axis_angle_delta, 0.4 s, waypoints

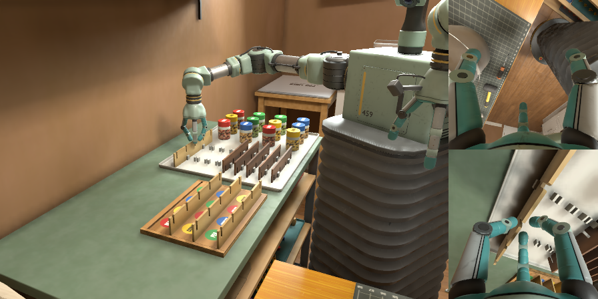R 346 -651 70, 0 0 -100, -55 84 0, 24, tips 0 -20 146, 17 10 147, -17 10 146. L 303 255 328, 0 0 -100, 0 -100 0, 142, tips 0 82 147, 71 -41 147, -71 -41 147. Base. Camera 1001 618 594, -49 -79 -37, -85 53 0

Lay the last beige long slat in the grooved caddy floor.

right position: 0.0 0.0 -2.5; rotation: -0.19 -0.91 -0.38 0.1; gripper: 0.9; thumb: 0.0 0.9 0.0; index: -0.8 -0.5 0.0; middle: 0.6 -0.3 0.0
left position: 0.0 0.0 0.0; rotation: -0.76 -0.65 -0.03 0.1
base: 0.0 0.0 0.0
